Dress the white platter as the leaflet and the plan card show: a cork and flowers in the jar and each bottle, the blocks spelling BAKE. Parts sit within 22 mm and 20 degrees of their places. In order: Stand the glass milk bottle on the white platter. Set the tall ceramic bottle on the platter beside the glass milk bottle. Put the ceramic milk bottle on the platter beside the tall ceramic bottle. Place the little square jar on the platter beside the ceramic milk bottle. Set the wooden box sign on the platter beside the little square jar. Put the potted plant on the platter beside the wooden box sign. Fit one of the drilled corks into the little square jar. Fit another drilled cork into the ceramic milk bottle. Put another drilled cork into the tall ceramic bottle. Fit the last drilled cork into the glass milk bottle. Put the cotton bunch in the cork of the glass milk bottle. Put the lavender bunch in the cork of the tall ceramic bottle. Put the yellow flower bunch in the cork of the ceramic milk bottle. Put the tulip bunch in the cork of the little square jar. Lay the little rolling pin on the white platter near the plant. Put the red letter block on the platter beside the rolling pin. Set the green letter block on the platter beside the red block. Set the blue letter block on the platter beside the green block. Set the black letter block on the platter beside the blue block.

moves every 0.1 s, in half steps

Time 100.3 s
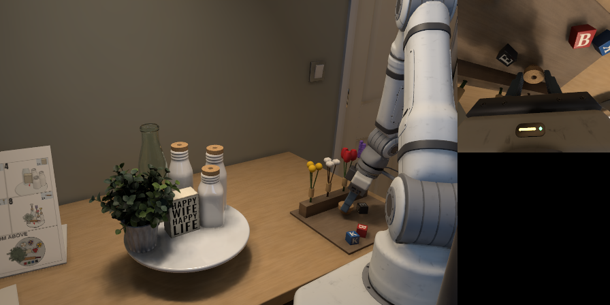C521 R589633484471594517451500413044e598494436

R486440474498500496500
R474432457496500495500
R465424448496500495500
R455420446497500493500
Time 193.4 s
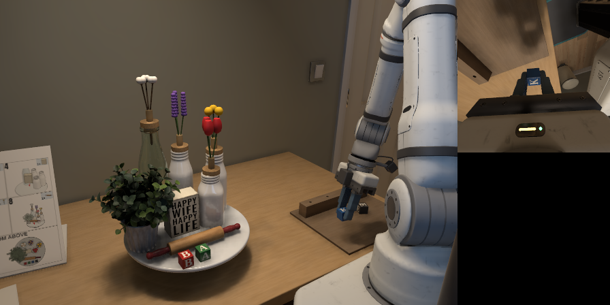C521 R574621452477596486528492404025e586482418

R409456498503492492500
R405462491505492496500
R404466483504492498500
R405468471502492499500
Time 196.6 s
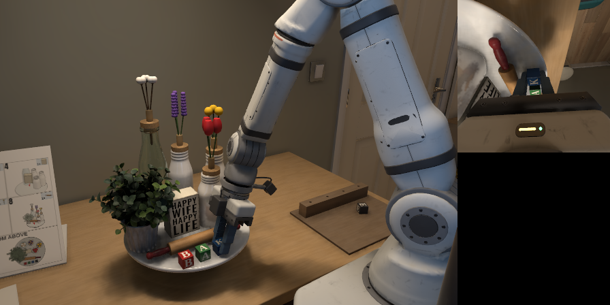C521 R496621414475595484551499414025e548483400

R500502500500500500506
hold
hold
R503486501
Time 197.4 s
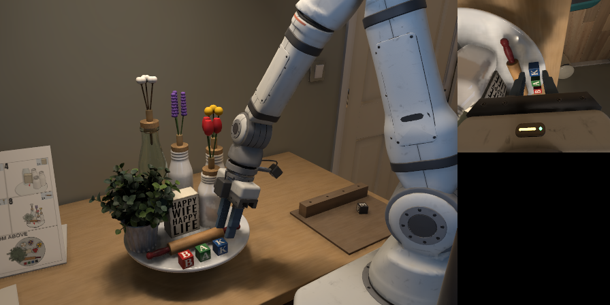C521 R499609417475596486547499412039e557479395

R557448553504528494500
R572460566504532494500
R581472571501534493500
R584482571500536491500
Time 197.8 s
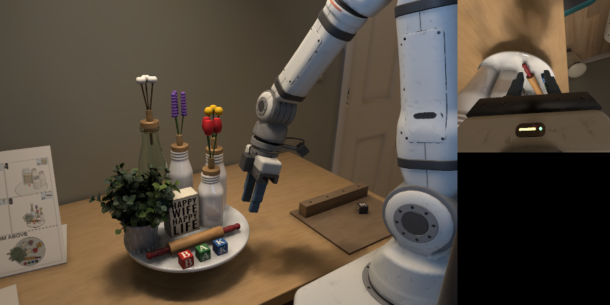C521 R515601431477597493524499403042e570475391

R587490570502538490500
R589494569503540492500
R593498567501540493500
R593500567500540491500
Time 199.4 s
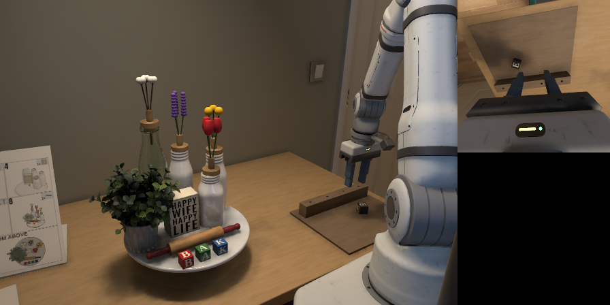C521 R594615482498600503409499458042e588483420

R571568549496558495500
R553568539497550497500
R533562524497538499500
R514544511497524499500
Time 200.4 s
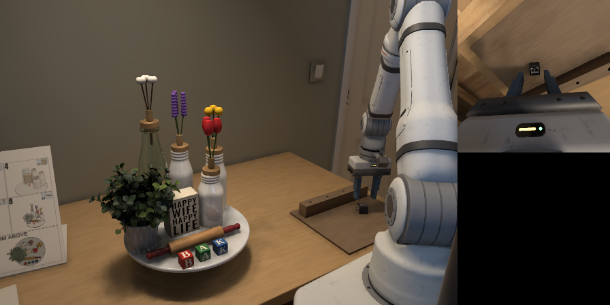C521 R604629489500600500400500492042e595494437

hold
R500516500500502500500
R498534501500504500500
R498542501
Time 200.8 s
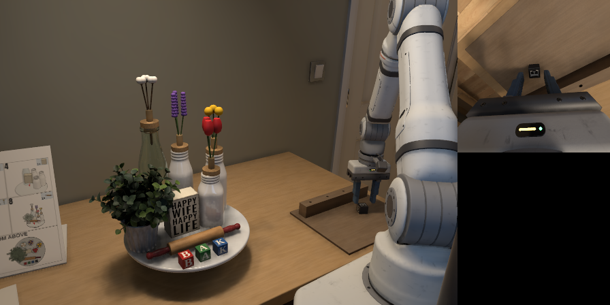C521 R604634489500600500400500494042e596496440

R498542501500502500500
R499534498
R500524500
R500512500
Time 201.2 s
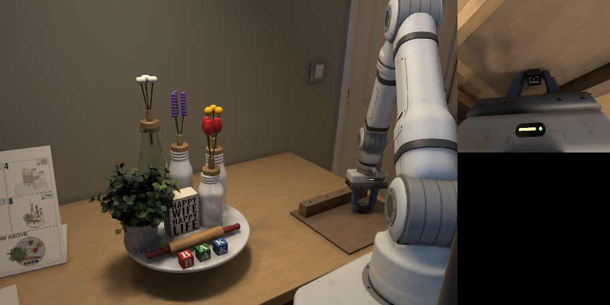C521 R604641489500600499400500495042e596501445

hold
R500500500
hold
R500500500500500500474
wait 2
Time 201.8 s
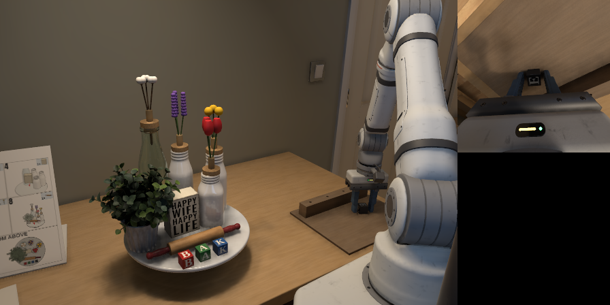C521 R604641489500600500400500495036e596501445

hold
hold
hold
R500496500
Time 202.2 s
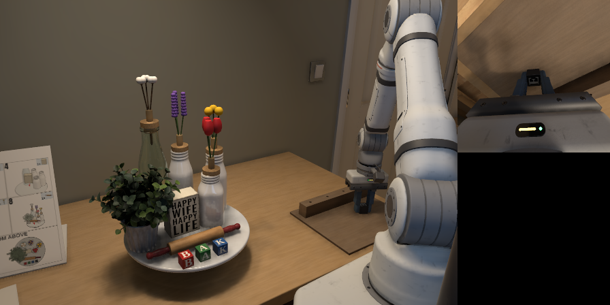C521 R604641489500600500400500495025e596501445

R500478500
R499458498500498500500
R486442489500484500500
R469434477500468500500
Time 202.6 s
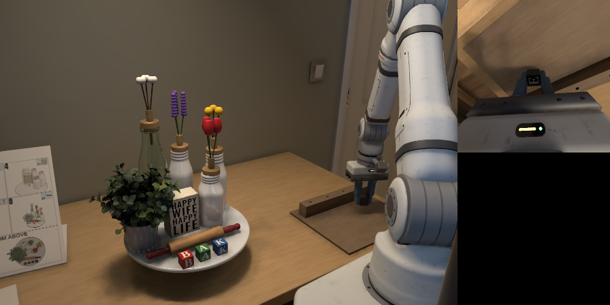C521 R602631488500600500401500487025e595496440

R447434463500456500500
R431440450500452500500
R420448442498450501500
R415456440498448501500
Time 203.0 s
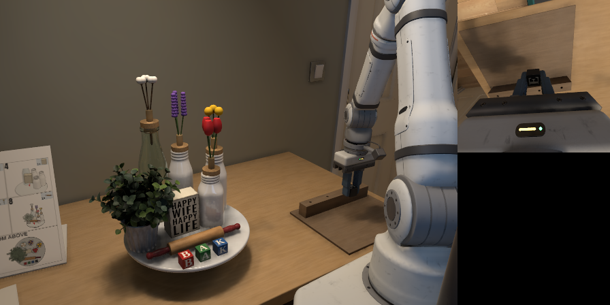C521 R586619477501600500412501452025e587486425

R412462439498448501500
R412466439498450501500
R412468437498450501500
R412470437498450501500
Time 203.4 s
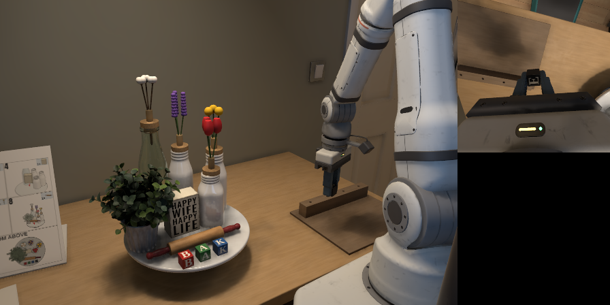C521 R568612464501600500436501423025e579479411

R412472437498450501500
R411472435498450501500
R409474436499452503500
R407476437499452503500
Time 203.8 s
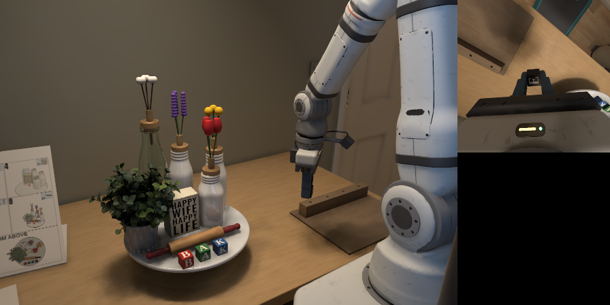C521 R548606450501600500468501405025e575476398

R409478436498452501500
R409480436498452501500
R407484437498452501500
R405488438499454503500
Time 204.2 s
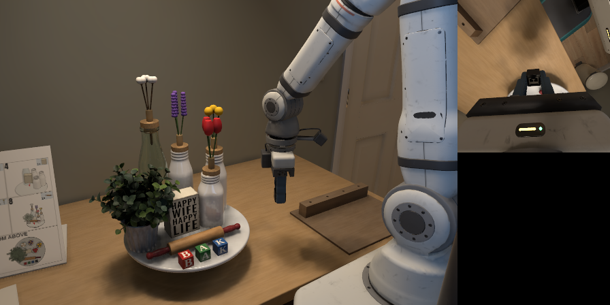C521 R529602436502600501504501400025e572475391

R404498436499454503500
R406508435498454501500
R412528439496454502500
R420546447496456502500
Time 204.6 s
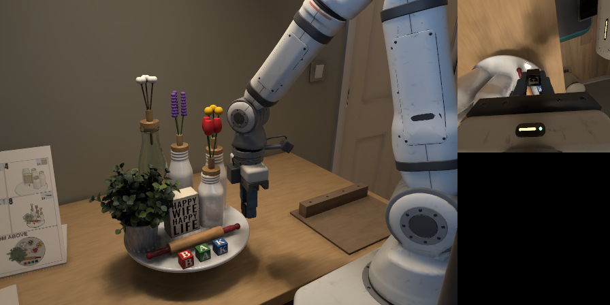C521 R510605423502600500537500407025e564477391

R444556464499464503500
R468552479499476503500
R488532492499488503500
hold
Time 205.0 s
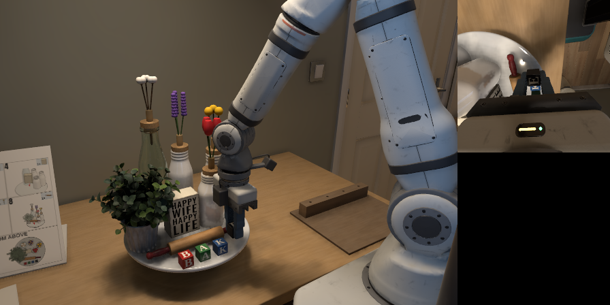C521 R504614419500600500551500414025e552480394

R500502500
hold
R500502500
R500512500
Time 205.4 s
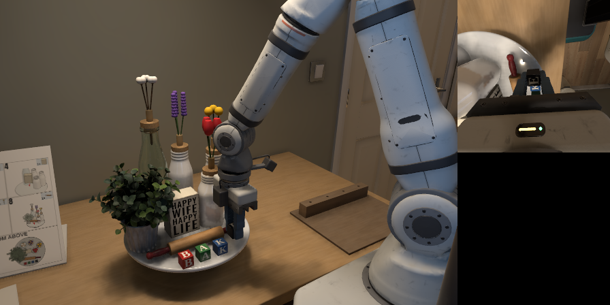C521 R504614419500600500551500414025e552480394

R500524500501500497500
R500530500
R500528500
R502522499
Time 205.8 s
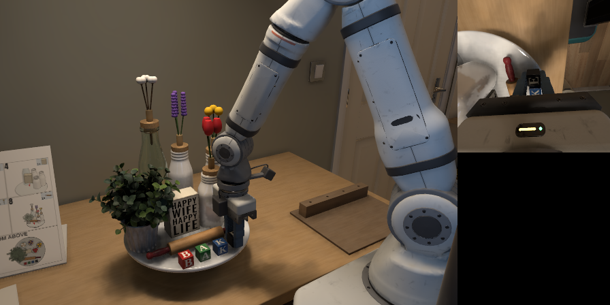C521 R504620419501600501551500414025e547483397

R502516499
R500510500
hold
hold
R500500500
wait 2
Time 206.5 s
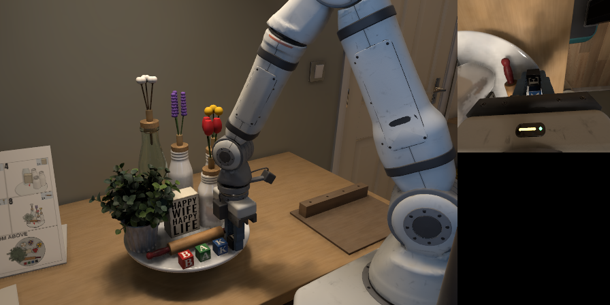C521 R504622419501600501551500414025e546483397

hold
R500500500500500500510
R500500500500500500506
hold
hold
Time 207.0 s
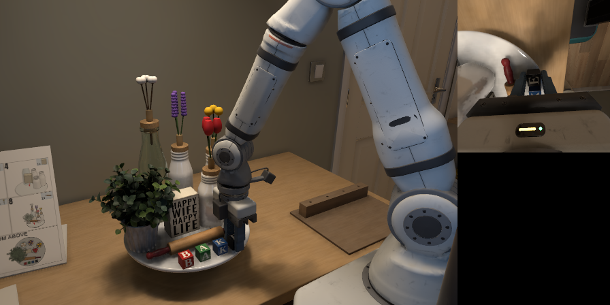C521 R504622419501600501551500414031e545483397

R500492500
R500472500
R500454500500500500529
R502446495
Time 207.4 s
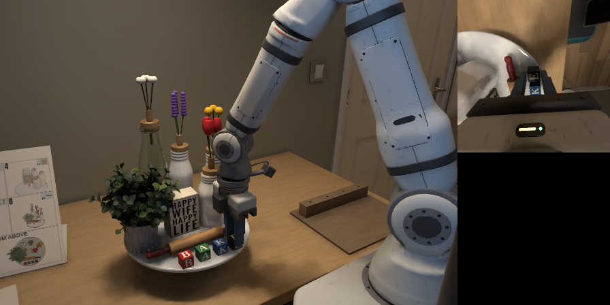C521 R504617419501600501551500414031e550481395

R504442489499500503500
R508436483497500503500
R514434469497500503500
R525436449
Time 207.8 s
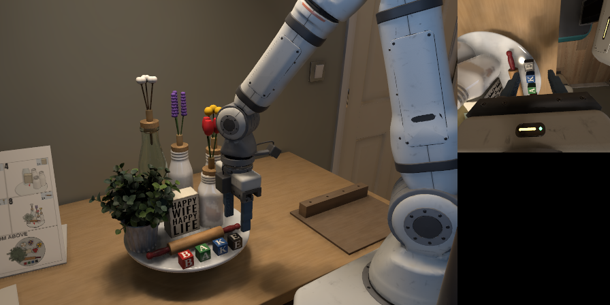C521 R506603415499600500551500414060e563476388

R535440433
R545446426501500497500
R548456432
R539472447502500495500
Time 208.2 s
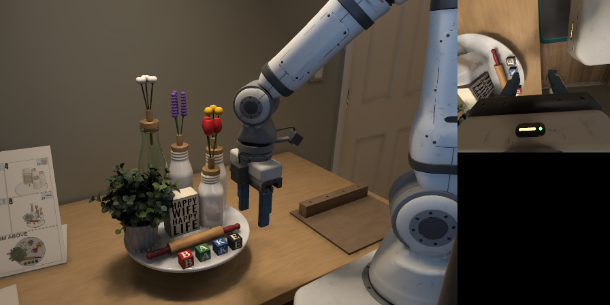C521 R515592400499600500551501414060e582473378

R527484463
R512494483
hold
R500500500
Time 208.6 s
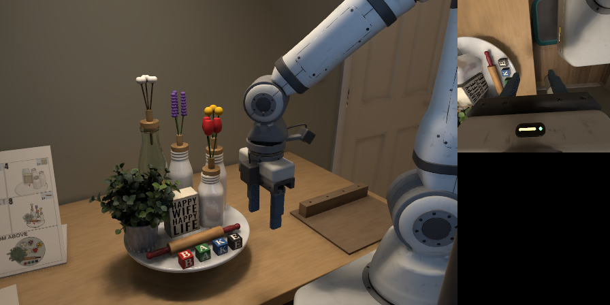C521 R518590396501600501551500414060e588474376

hold
hold
hold
hold
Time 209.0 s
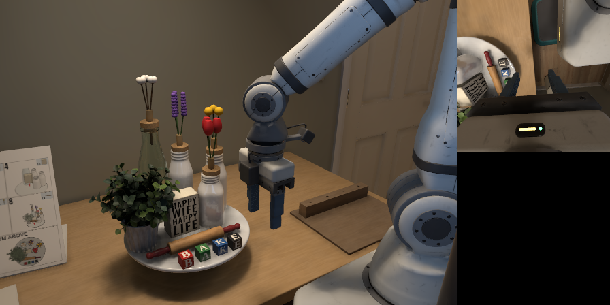C521 R518590396501600501551500414060e588474376

hold
hold
hold
hold
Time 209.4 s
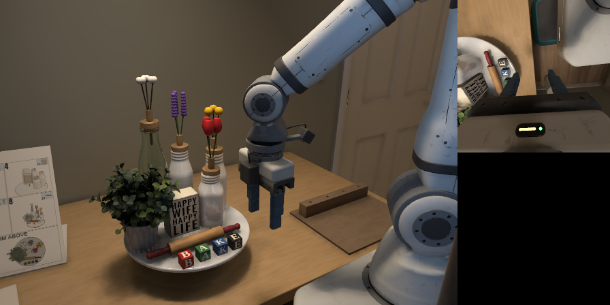C521 R518590396501600501551500414060e588474376

done
